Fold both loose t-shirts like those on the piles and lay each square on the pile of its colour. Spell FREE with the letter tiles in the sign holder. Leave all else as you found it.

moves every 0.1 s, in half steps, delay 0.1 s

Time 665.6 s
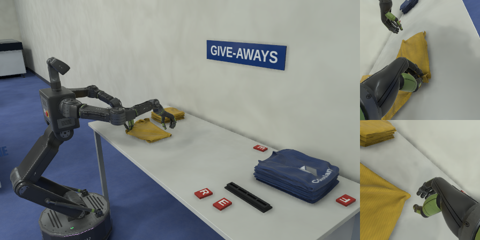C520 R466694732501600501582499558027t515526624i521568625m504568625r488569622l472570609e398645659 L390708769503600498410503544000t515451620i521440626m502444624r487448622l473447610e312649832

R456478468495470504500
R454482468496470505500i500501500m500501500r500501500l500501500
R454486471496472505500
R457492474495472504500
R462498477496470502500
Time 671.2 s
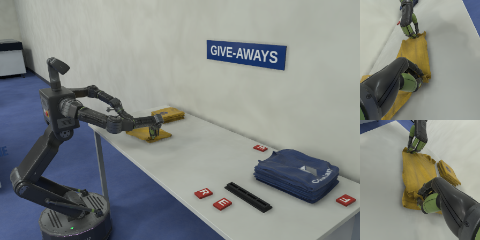C520 R440711725495599514468485594000t516548618i520559624m504560622r488560622l472562609e394655652 L390708769503600498410503544000t515451620i521440626m502444624r487448622l473447610e312649832

Rt505524485i499479491m501492497r500497500l500497500
R497498500497500500500t505525485i500478491m501491497r500497500l500497500
R497498500496500499500t507526484i503477490m501491497r500497500l500497500
R497498500
R497498500498500499500t505526483i501475489m500490496r500497499l500498500
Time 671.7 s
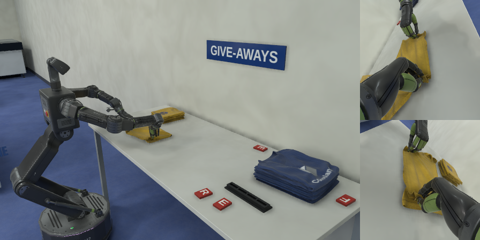C520 R440711725496599511468488594000t516550618i520560625m504558624r488557622l472558609e394655653 L390708769503600498410503544000t515451620i521440626m502444624r487448622l473447610e312649832

R497500500498500499500m500490496
Ri499475489
R497498500t506526483i501474489m501490496l500499500
Rr500498500
Rm501489495l500499500
Rt506528482i500474488l500499500
hold
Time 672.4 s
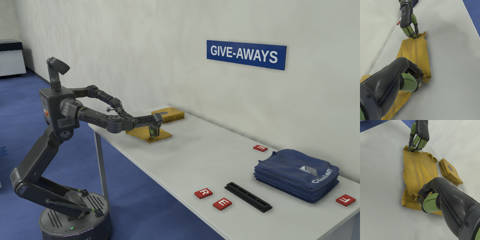C520 R440712725497599511468489594000t515550619i520559625m504557624r487554622l472556609e394655653 L390708769503600498410503544000t515451620i521440626m502444624r487448622l473447610e312649832

hold
Ri499473488r500499500l500499500
Rm500488495
hold
R497492500498502499500t505528481r500498500 L499494502
R497484500498504499500t505529481i499472487l501499500 L499486502500496500500
R497474500498508499500 L499480502500494500500
R499468502500510500500m502489495 L499476502500494500500
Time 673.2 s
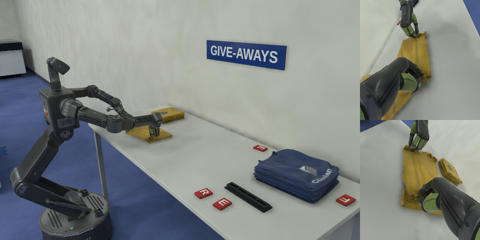C520 R440710725497599510469490595000t516551619i521560626m503555624r487552622l472554609e394654652 L391707769503600498410503543000t515451620i521440626m502444624r487448622l473447610e312648832

R499464502500508500500l500499500 L500472503500494500500
R499464502498508499500t505529480r500499500 L500472503500494500500
R499468502498508499500 L499476502501494498500
R499474502500508500500 L500480500501494498500
R497482500500506500500 L499486502500496500500
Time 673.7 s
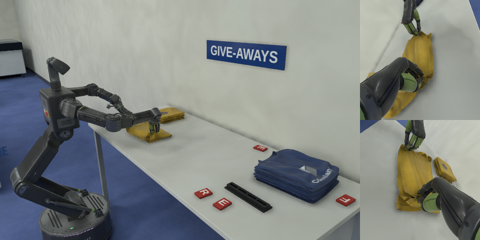C520 R440702725498600509477491597000t516551619i521560626m504555625r487551622l473553609e394651649 L391701769503600499407503538000t515451620i521440626m502444625r487448622l473447610e313645832

R497490500
hold
hold
hold
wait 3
R504484505500508500500 L505484506498494499500
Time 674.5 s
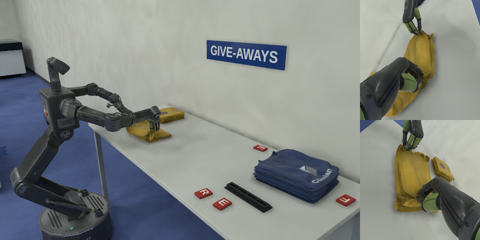C520 R440700725499600509479491597000t516551619i521560626m504555625r487551622l473553609e393650648 L391699770503600499407503536000t515451620i521440626m502444625r487448622l473447610e313645832

R507470510500516500500 L512470514500490497500e503478500
R511458513500518500500e503478500 L517460520500488497500
R512452514500518500500m501488494e505476504 L519458524500488497500
R514446518500520500500 L523450527500488497500
R515446521500520500500 L524450528500488497500
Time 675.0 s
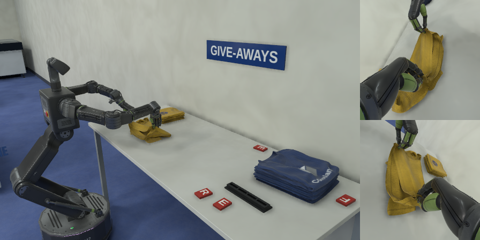C520 R443691728500600509494491599000t516551619i521560626m504555625r487551622l473553609e394647648 L396691774505600499404505527000t515451620i521440626m502444625r488448622l473447610e313640833

R515442521500518500500i498471486 L526446529500488497500
R513442519500518500500 L523444529500488497500
R511442518500518500500 L520444527501488496500
R510444517501518498500 L518446526501488496500
R507444518504516498500 L517446527499488494500
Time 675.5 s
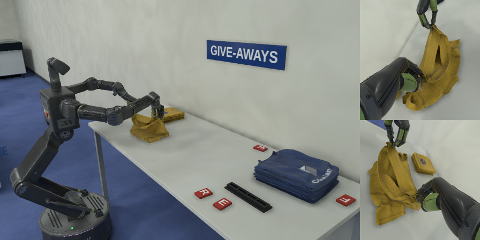C520 R448677733501600509511491599000t517551619i523559626m503555625r487551622l473553609e396642652 L403677782508600499402508516000t515451620i521440626m502444625r488448622l473447610e313634832

R503444520507514498500 L514446528500490493500
R502444521507512498500 L511446533500490493500r500501500e493474502
R502444524507512498500 L510444534499490492500e493474502
R501442526507512498500 L508442536499490492500e489476505
R498442526507512498500 L507444535500492493500t507469479
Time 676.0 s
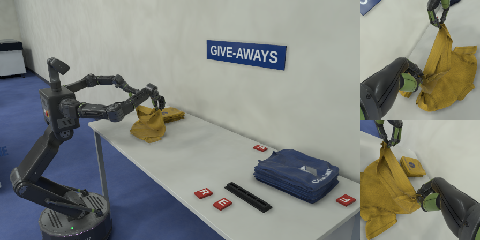C520 R450663739504599514523485596000t517551619i523559626m503555625r487551622l473553609e397638654 L407662790515599499401515506000t514451620i521440626m502444625r488449622l473447610e312627832

R495440526508512499500 L507442535502492491500
R494442525510512497500 L504442535500490493500
R492444524508512496500 L500442534499490492500
R489444525507512498500e502476511 L495444534499490492500
R487442525507512498500e500474510 L490444530502490491500
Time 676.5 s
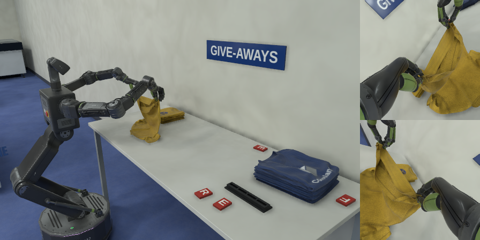C520 R450648746508598520534478592000t517551619i523559626m503555625r487551622l473553609e398633657 L409647799522598501402522498000t514451620i521440626m502444625r488449622l473447610e309622834

R485444524507512498500 L485446527500492493500
R481448519507510498500 L482448524500492493500
R477448518507508498500 L481450523500494493500e480476507
R474450518507506498500 L477450521500496493500
R471450516506506495500 L473450520502494494500
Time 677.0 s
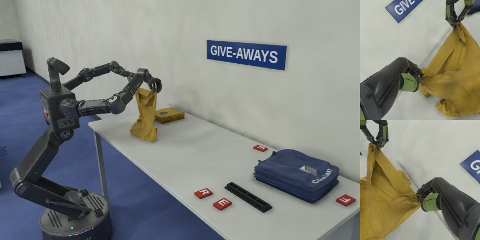C520 R446634752512596526542472586000t517551619i523559626m503555625r487551622l473553609e398627659 L406634806528596503404528491000t514451620i521440626m502444625r488449622l473447610e304616836

R467452515505508496500 L470450517502494494500
R465450514505508496500i496472487 L469452519500494493500
R462450514505506496500 L467452521500496493500
R461452513505506496500 L466452520502496494500
R459454512507506498500t505530480i496471486r500499500l500499500 L465452517502494494500
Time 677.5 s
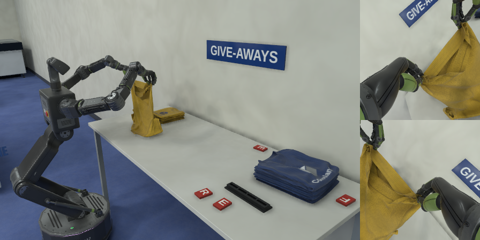C520 R438621757517594530546466582000t517551619i523559626m503555625r487551622l473553609e397622660 L399621811534594505407534487000t514451620i521440626m502444625r488449622l473447610e297612838

R459454512507506498500 L465452514500494493500m503512494
R460452510505506496500e495476506 L464454516500494493500
R458454509505506496500e494472505 L464454516502494494500
R460454510505506496500 L467454515502494494500
R460454510505506496500 L466454512500496493500e473482503
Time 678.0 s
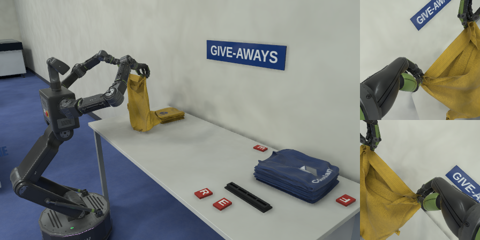C520 R428609760522592534550460577000t517551620i523560626m503555625r487550622l473552609e396617661 L390609816539592508410540482000t515451620i522440626m505443625r488449622l473447610e289608840

R461452509505506496500 L466454512500496493500
R461452509505504496500 L463452510502496494500
R460450508505504496500 L461450509502496494500
R458448506505504496500 L460448508502496494500
R456448505505504496500 L458448506502496494500
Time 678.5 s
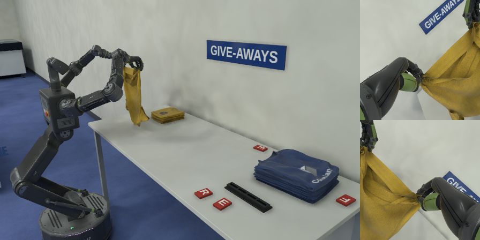C520 R418596762527589537552455573000t517551620i523560626m503555625r487550622l473552609e394610664 L381596819545589511413546480000t515451620i522440626m505443625r488449622l473447610e282604841

R459450505505504496500 L458450506502496494500
R462456504505502496500 L462454504502496494500
R466460502505504496500 L466460502502496494500
R472466501506504495500e489478505 L472466501502496494500
R479474502505504496500e490482500 L477474501502496494500
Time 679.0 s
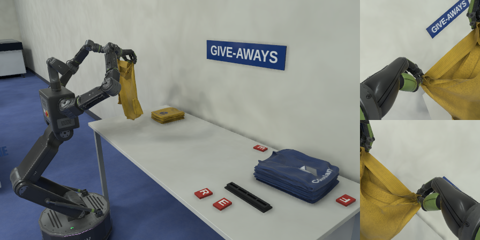C520 R409584764531586540552449568000t517551620i523560626m503555625r487550622l473552609e392603668 L372584820549586514417551477000t515451620i522440626m505443625r488449622l473447610e276601841

R487486501504502498500 L487484501
L496494499
hold
hold
hold
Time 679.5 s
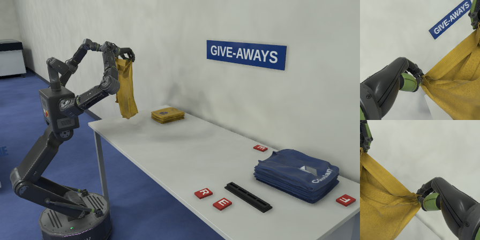C520 R407582764533585542552447567000t517551620i523560626m503555625r487550622l473552609e391601668 L370582820551585515418553477000t515451620i522440626m505443625r488449622l473447610e274600841

hold
hold
R496498495 L495498496
hold
hold
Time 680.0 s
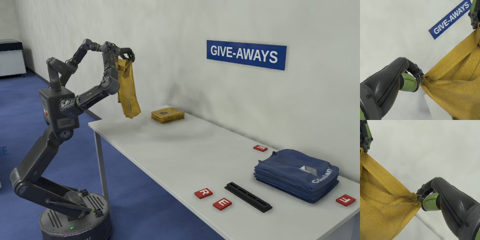C520 R407582764533585542552447567000t517551620i523560626m503555625r487550622l473552609e391601668 L369582820551585515418553477000t515451620i522440626m505443625r488449622l473447610e274600841

hold
hold
hold
hold
hold
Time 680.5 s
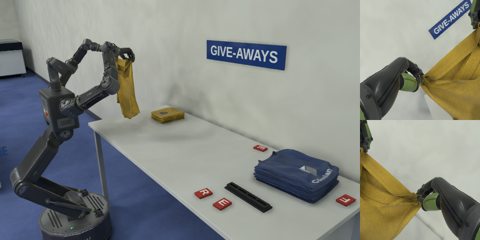C520 R407582764533585542552447567000t517551620i523560626m503555625r487550622l473552609e391601668 L369582820551585515418553477000t515451620i522440626m505443625r488449622l473447610e274600841

hold
hold
hold
hold
hold
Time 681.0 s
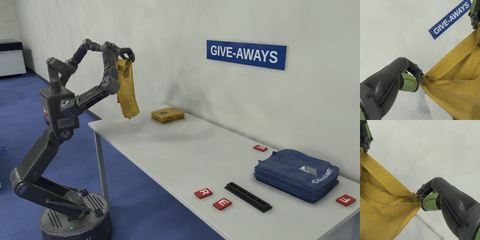C520 R407582764533585542552447567000t517551620i523560626m503555625r487550622l473552609e391601668 L369582820551585515418553477000t515451620i522440626m505443625r488449622l473447610e274600841

hold
hold
hold
hold
hold
hold
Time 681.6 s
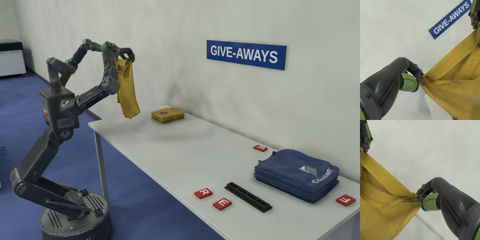C520 R407582764533585542552447567000t517551620i523560626m503555625r487550622l473552609e391601668 L369582820551585515418553477000t515451620i522440626m505443625r488449622l473447610e274600841

hold
hold
hold
hold
hold
hold
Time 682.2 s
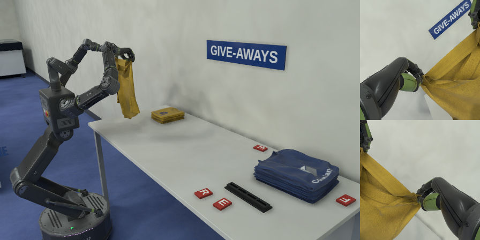C520 R407582764533585542552447567000t517551620i523560626m503555625r487550622l473552609e391601668 L369582820551585515418553477000t515451620i522440626m505443625r488449622l473447610e274600841

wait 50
Li498528487
hold
hold
Lm500513493
hold
hold
hold
hold
hold
hold
hold
hold
hold
hold
hold
hold
hold
hold
hold
hold
hold
hold
hold
hold
hold
hold
hold
hold
hold
hold
hold
hold
hold
hold
B495500500
B486500500
B474500499
B464500499
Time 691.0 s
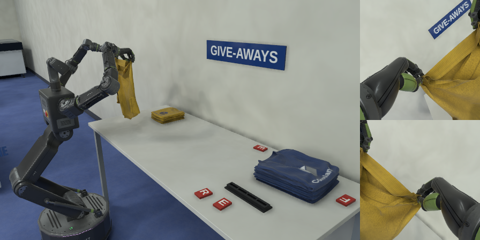C520 R406583763532585542553447567000t517551620i523560626m503555625r487550622l473552609e389601666 L369583819550585515418552476000t515451620i521440626m504443625r488449622l473447610e272600839

B454501498
B446501498
R499498502 L499498502 B440500498
B437500498
B434501498
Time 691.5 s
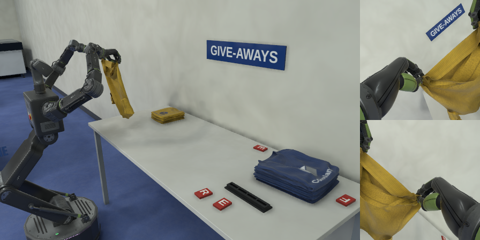C520 R384582747533585542553447566000t517551620i523560626m503555625r487550622l473552609e367600651 L346582804551585515418553477000t515451620i521440626m504443625r488449622l473447610e252600825

B433501498
B434500498
B438500498
B443501498
B450501499
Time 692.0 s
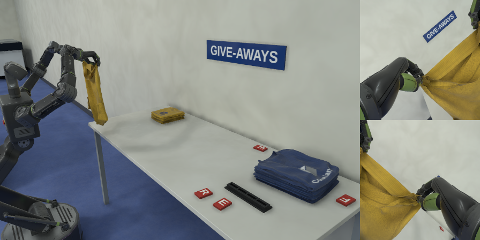C520 R354582726533585542553447566000t517551620i523560626m503555625r487550622l473552609e338601631 L318581783551585514418553478000t515451620i521440626m504443625r488449622l473447610e224600806

B458500499
B468500499
B479500499
B490500500
hold
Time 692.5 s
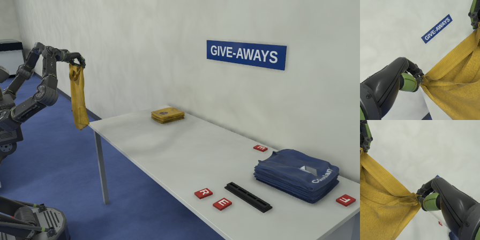C520 R337581714534584541553447565000t517551620i523560626m503555625r487550622l473552609e320601619 L300581771551585514418553478000t515451620i521440626m504443625r488449622l473447610e207600794

hold
hold
hold
hold
hold
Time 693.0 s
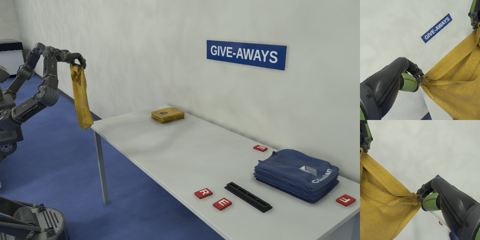C520 R338582715533585541554447566000t517551620i523560626m503555625r487550622l473552609e320601619 L302582772551585514418553478000t515451620i521440626m504443625r488449622l473447610e206600794

hold
hold
hold
hold
hold
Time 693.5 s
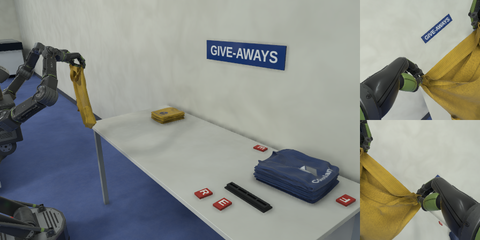C520 R338582715533585541554447566000t517551620i523560626m503555625r487550622l473552609e320601619 L301582772551585514418553478000t515451620i521440626m504443625r488449622l473447610e206600794

hold
hold
hold
hold
hold
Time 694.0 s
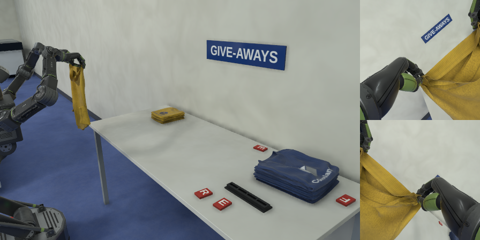C520 R337582715533585541554447566000t517551620i523560626m503555625r487550622l473552609e320601619 L301582771551585514418553478000t515451620i521440626m504443625r488449622l473447610e206600794

R498500499 L498500499
R499516502496500502500 L497516500499500504500
R500534503494500505500 L499534504498500506500
R504546505494500505500 L502546507497500508500
R505552506494500505500 L501554508498498509500
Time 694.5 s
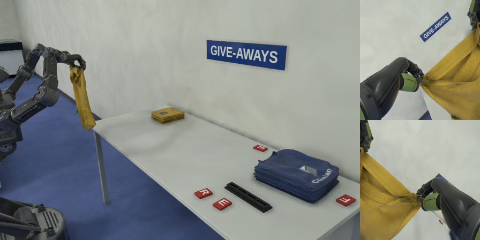C520 R338586715532586539554449567000t517551620i523560626m503555625r487550622l473552609e320602619 L301586772549586514417551478000t515451620i521440626m504443625r488449622l473447610e206601795

R504560508494498505500 L500560507497498510500
R504566508492498507500 L500566507496500509500
R506570509492500507500e509522494 L501570508497500508500e489528515
R506572509492500504500 L501574508498500509500e491526513
R506574509492500504500 L501576508498500509500e493528512
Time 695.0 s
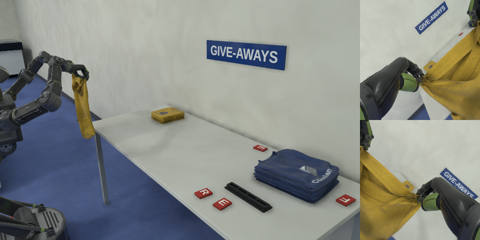C520 R339603717526590534557457570000t517552620i523560626m503555625r487550622l473552609e323608618 L302603774541590511413543476000t515451620i521440626m504443625r488449622l473447610e205609799

R506576509494498505500 L504576508498500509500e496530512
R507578508492498507500 L504576508496498509500e497530510
R507576508492500507500 L504578508496498509500e498530509
R507574508494500505500 L505574506498500509500
R507572508494500505500 L504572505498500509500
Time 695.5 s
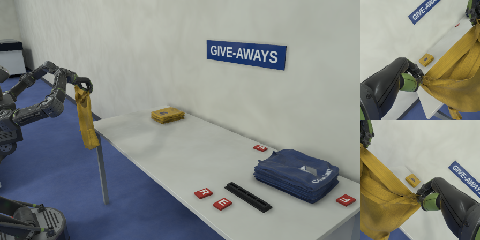C520 R341625720521594527558465574000t517552620i523560626m503555625r487550622l473552609e326616617 L303625777533594509410535474000t515451620i521440626m504443625r488449622l473447610e203617802

R508572506494500505500 L505572504498500506500
R508574506495500504500 L506576505498500506500
R508578506496500502500 L508578506498500506500
R510582507496500502500e506528499 L508582506499500504500e501530506
R510584507495500504500 L508584506499500504500e502528504
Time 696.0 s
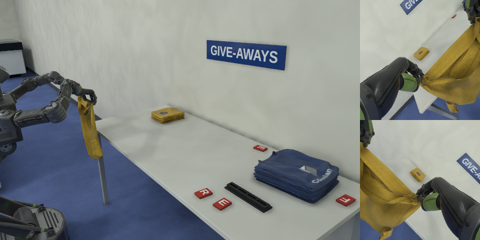C520 R343646722518596523559471576000t517552620i523560626m503555625r487550622l473552609e328624617 L305646778527596508408528474000t515451620i521440626m504443625r488449622l473447610e204625804

R510584507 L508584506499500504500
R508584506498500503500 L508584506499500504500
R509582504495500504500 L509584504496500505500
R511578505 L509578504496500505500
R508574506496500502500 L508572506499500504500
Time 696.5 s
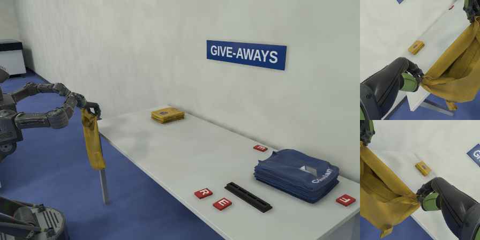C520 R346669723514597518560477577000t517552619i523560626m503555625r487550622l473552609e329633618 L308669780523597506406523474000t515451620i521440626m504443625r488449622l473447610e205634804

R506566505495500504500e503522512 L506564505499500504500e511522498
R506556505e503516512 L505558504499498504500e508516499
R505544504498500503500 L503546502499498504500
R504534501496502502500 L503534502499500504500
R500518500 L502516501
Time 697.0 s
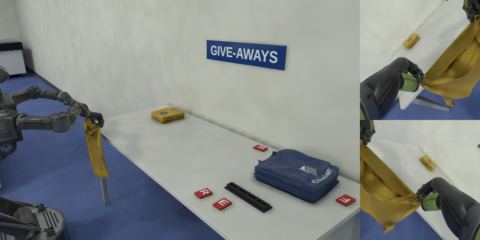C520 R348687725511598515560481578000t517552619i523560627m503555625r487550622l473552609e330640621 L310687781518598505406519473000t515450620i521440626m504443625r488449622l473447610e208641804

R498504499500500500500 L498504499
hold
hold
hold
hold
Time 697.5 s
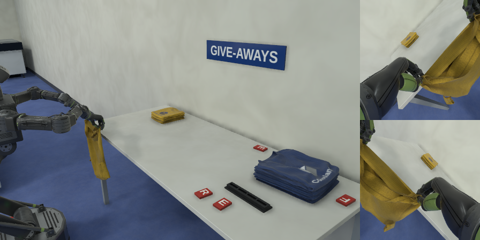C520 R348689725511598514560482578000t517552619i523560627m503555625r487550622l473552609e330641622 L310690782517598505405518473000t515450620i521440626m504443625r488449622l473447610e208642804

R500498500 L500496500
R500498500 L500496500
hold
hold
hold
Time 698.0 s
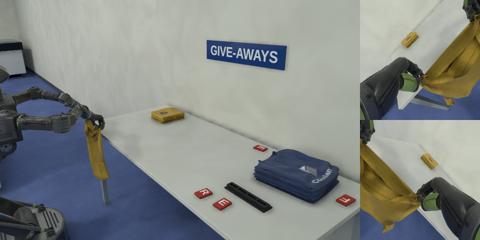C520 R349689725511598514560482578000t517552619i523560627m503555625r487550622l473552609e330641622 L310689782517598505405518473000t515451620i521440626m504443625r488449622l473447610e208642804

hold
hold
hold
hold
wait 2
B504500500
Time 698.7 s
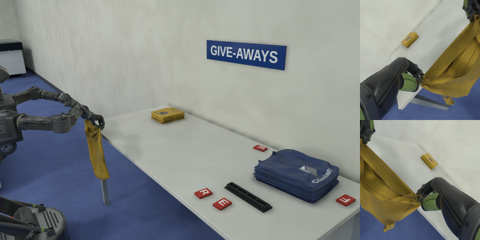C520 R349689725511598514560482578000t517552619i523560627m503555625r487550622l473552609e330641622 L310689782517598505405518473000t515451620i521440626m504443625r488449622l473447610e208642804

B511500500
L502500501 B520500500
R503502502499500502500 B528500500
B535500500
B541500500
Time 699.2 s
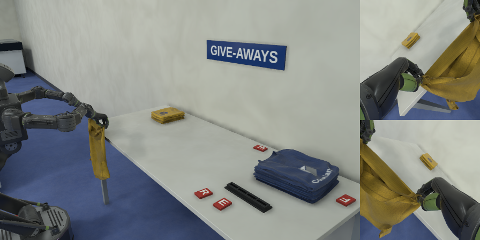C520 R356689730511598514560482578000t517552619i523560627m503555625r487550622l473552609e337641626 L318689787517598505405518473000t515451620i521440626m504443625r488449622l473447610e215642808

B547501501
B551501501
B555500500
B558500500
B559501500
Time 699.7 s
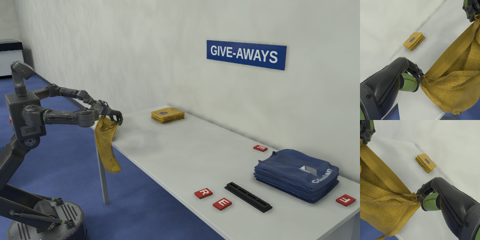C520 R379689746511598514560483578000t517552619i523560627m503555625r487550622l473552609e358641641 L340689802517598505405518473000t515451620i521440626m504443625r488449622l473447610e236642822

B559501501
B558500501
B556500500
B553500500
B548500500
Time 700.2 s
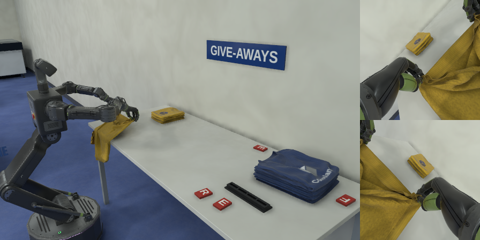C520 R404689764510598514560483578000t517552619i523560627m503555625r487550622l473552609e384641659 L366689820517598505405518473000t515451620i521440626m504443625r488449622l473447610e262642840

B543500500
B537501500
B530501501
B522500500
R497496498 B514500500
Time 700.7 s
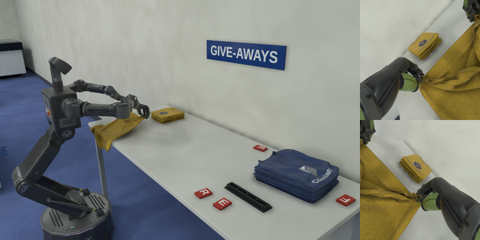C520 R421690775510598514560483578000t517552619i523560627m503555625r487550622l473552609e402640671 L383690832517598505405517472000t515451620i521440626m504443625r488449622l473447610e280642853

hold
hold
hold
hold
hold
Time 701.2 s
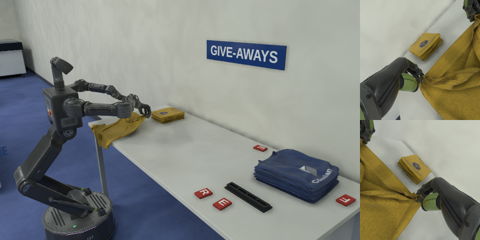C520 R423689776511598514560482578000t517552619i523560627m503555625r487550622l473552609e405640673 L384689833517598505406518473000t515451620i521440626m504443625r488449622l473447610e282642855

R502500501 L502500501
hold
hold
R497496498
hold
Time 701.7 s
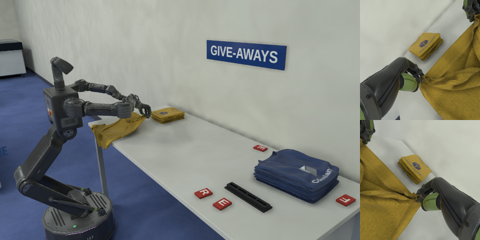C520 R423689777510598514560483578000t517552619i523560627m503555625r487550622l473552609e405641673 L385689833517598505405518473000t515451620i521440626m504443625r488449622l473447610e283642855

hold
hold
hold
R511502505500498500500 L511502505500504500500
R523508512499494502500 L523508512499506502500
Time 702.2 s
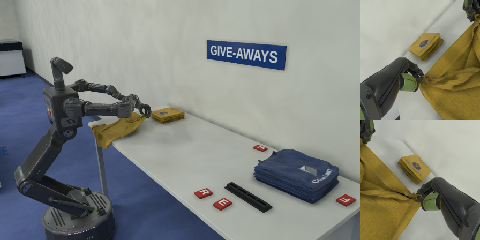C520 R423689777510598514560483578000t517552619i523560627m503555625r487550622l473552609e405640673 L385689833517598505405518473000t515451620i521440626m504443625r488449622l473447610e283642855

R534514518497492500500 L534514518500508503500
R539516521497492500500 L539516521500508503500
R541516522499492502500 L542518524499508502500
R541514522500492500500 L542518524499508502500
R538516523498494499500 L539518524502508501500
